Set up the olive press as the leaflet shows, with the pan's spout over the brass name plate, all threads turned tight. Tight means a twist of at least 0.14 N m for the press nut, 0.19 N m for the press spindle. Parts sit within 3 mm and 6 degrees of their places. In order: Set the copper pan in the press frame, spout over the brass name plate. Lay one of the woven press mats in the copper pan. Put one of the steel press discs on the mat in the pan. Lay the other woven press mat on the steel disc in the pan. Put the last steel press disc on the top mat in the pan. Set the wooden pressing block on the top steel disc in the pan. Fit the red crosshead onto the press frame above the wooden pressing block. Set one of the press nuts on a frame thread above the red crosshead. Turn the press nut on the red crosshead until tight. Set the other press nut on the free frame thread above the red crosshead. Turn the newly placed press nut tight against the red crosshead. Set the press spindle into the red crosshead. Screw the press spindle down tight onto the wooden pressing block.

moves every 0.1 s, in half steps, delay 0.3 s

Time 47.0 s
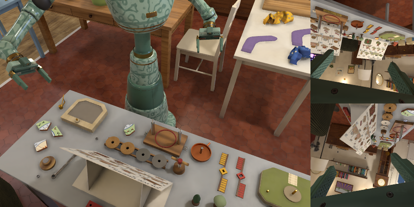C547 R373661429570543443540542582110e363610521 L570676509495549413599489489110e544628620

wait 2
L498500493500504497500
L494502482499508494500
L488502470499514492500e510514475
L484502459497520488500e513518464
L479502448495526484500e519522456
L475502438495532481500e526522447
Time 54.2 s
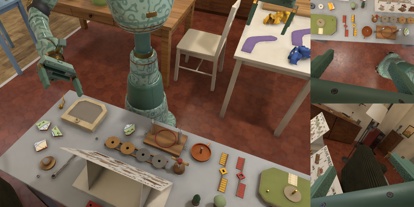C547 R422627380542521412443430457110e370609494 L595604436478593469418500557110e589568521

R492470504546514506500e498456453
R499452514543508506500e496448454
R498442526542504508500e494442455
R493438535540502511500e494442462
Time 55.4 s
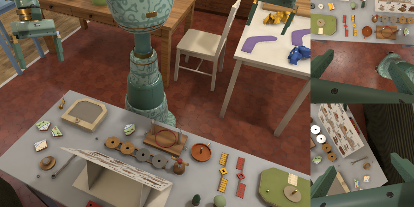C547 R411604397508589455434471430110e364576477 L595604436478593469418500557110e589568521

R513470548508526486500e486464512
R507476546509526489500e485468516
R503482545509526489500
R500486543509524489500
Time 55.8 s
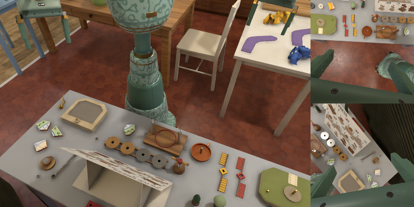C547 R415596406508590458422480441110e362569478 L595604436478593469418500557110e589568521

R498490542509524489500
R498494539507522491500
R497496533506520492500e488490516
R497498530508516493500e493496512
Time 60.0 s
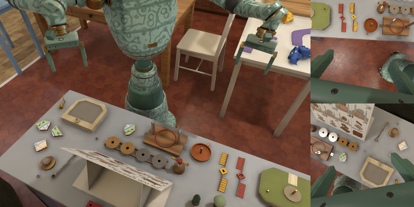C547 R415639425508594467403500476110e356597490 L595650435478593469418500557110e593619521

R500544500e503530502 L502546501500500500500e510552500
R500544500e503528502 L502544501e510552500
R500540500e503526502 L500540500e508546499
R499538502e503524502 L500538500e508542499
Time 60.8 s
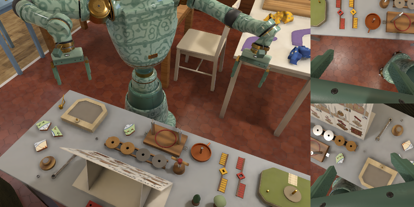C547 R415655425508594467403500476110e356607491 L595666435478593470418500557110e596636521

R500536500e506522505 L500536500e511542499
R500538500e506522505 L500540500e511544499
R499540502e506520505 L500540500e511544499
R499536502e506520505 L500538503e511542499
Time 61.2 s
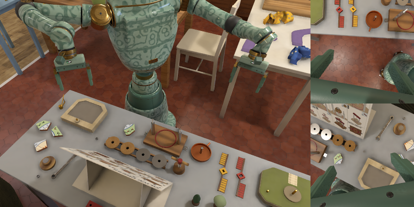C547 R415662425508594467403500476110e357611492 L595674435478593469418500557110e598645521

R499532502e508520503 L500534503e511540499
R500534500e509518505 L499534502e511540499
R500538500e509518505 L500538500e512540497
R500538500e511518506 L500538500e514540498
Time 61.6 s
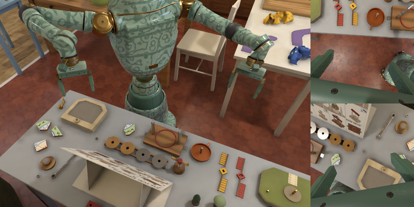C547 R415672425508594467403500476110e359617494 L595683436479593469418500557110e601656521

R499538502e511520509 L500538500e514542498
R500540503e512520507 L499540502e514544498
R499540502e512518507 L500540503e516544499
R499538502e514516508 L499536502e516540499
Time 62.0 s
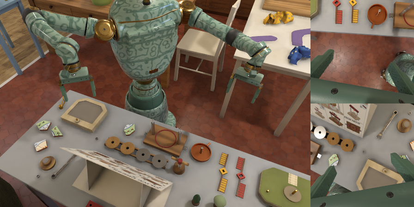C547 R415680425508594467403500476110e361621495 L595691435478593470418500557110e604665521

R499534502e515516509 L499532502e514538498
R499528502e516516512 L500526500e515534497
R499520502e514510511 L500520500e514526498
R500512503e514500508 L499514502e510516500
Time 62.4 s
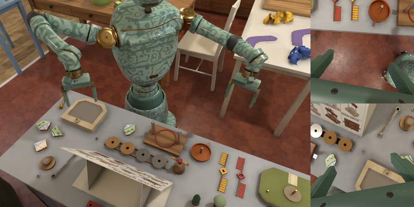C547 R415688425508594467403500476110e364624497 L595700436478593470418500557110e607674521

R499506502e509492505
Re506492502
L499500502
hold
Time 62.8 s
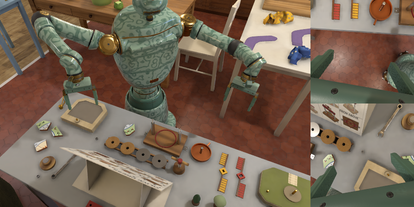C547 R415692425508594467403500476110e366625499 L595703435478593469418500557110e609678520

hold
hold
B500498500
B502489500
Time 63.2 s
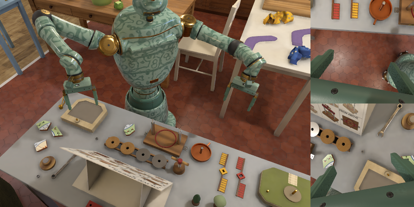C547 R415692425508594467403500476110e367624499 L595703436478593470418500557110e609678520

B505475500
B507462500
B508453500
B509447500
L502500501498500499500 B509446500
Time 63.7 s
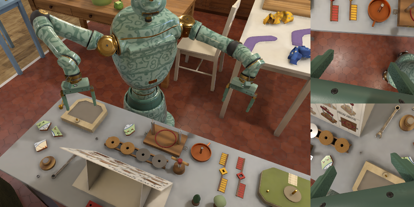C547 R411692423508594467403500476110e363624496 L591704433478593469418499557110e605678517

L500500500 B509448500
B508456500
B506467500
B503482500
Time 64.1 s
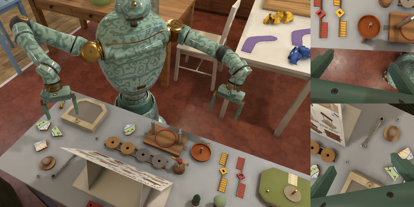C547 R391693408508594467403500476110e341624480 L570704418479593469418500557110e583678502

hold
R504496505
hold
hold
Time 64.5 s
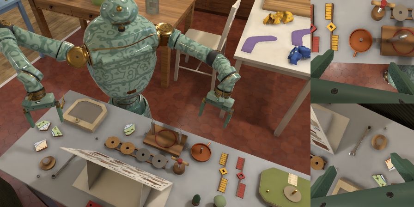C547 R381693401509594468403500476110e333624475 L560704411479593469418500557110e576678496

L498518499500500500460
L502542501500500500460
L503568500500500500460
L502582497500500500467
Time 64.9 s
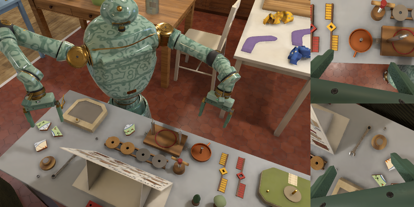C547 R381693401508594467403500476110e333624475 L561704411479593469418500557110e576678496

L500586497
L501580498
L503560500
L502540501
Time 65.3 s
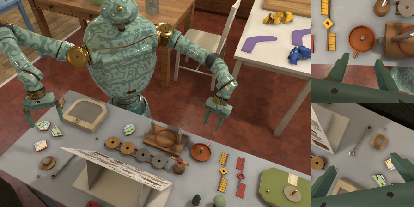C547 R381693401508594467403500476110e333624475 L561719411478593469418500557040e574688498

L500520500
hold
hold
L499498502
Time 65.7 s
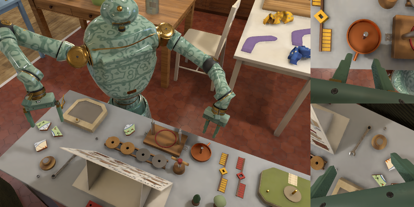C547 R381693401508594467403500476110e333624475 L561730411478593469418500557040e573692499

L497500498
L487506485501498498500
L476512466
L469518455501496498500
L466524453
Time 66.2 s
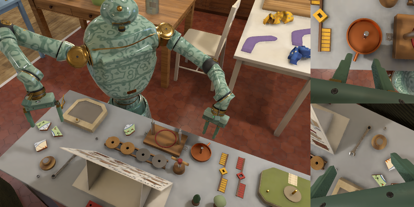C547 R381693401508594467403500476110e333624475 L561731410478593469418500557040e573693499

L475526463500498500500
L484530475
L491530485
L492526491
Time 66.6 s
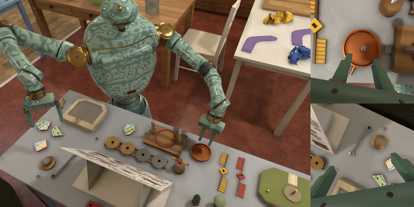C547 R381693401508594467403500476110e333624475 L555735402480593470417500555040e567693490

L496516495
hold
hold
L499498502
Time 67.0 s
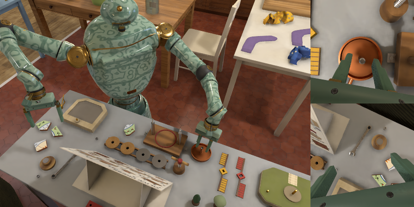C547 R381693401508594467403500476110e333624475 L552741398479593470417499555040e563695487

L499498502500500500460
hold
hold
hold
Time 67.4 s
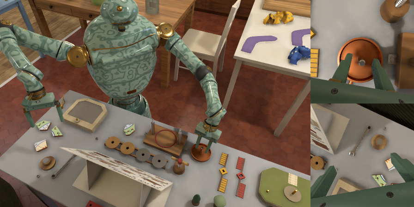C547 R381693401508594467403500476110e333624475 L552742398480593470416500555040e562696487

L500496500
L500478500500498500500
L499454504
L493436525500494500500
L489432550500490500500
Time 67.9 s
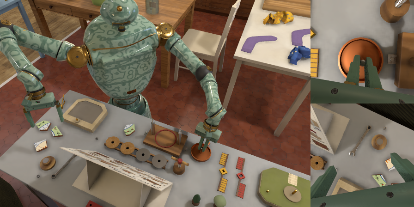C547 R381693401508594467403500476110e333624475 L552742398480593470416499555011e563695486

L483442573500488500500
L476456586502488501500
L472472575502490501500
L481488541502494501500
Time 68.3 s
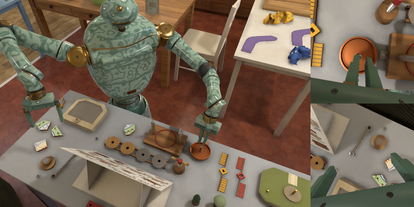C547 R381693401508594467403500476110e333624475 L551729404482593468413501550000e570692495

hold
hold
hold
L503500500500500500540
